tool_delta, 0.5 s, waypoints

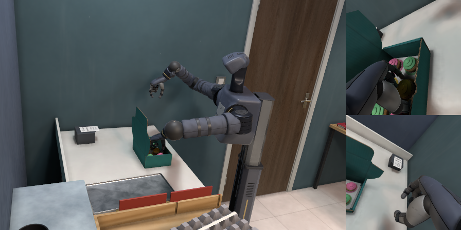R -47 616 1924, 0 100 0, -100 0 -8, 19, tips 15 21 124, 16 66 124, 6 43 73, -10 40 65, -21 39 59. L -6 892 1713, 0 100 0, 86 0 -51, 37, tips 15 -11 125, 15 -82 125, 6 -44 74, -9 -40 65, -22 -39 59. Base. Camera 932, 4 36 93, 99 -10 0

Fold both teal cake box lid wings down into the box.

R520527507497496472505t500499501i499507501m500500501r500500502l500499501 L499500470501500500499t500500500i500500500m500500499l500500500 B500500500
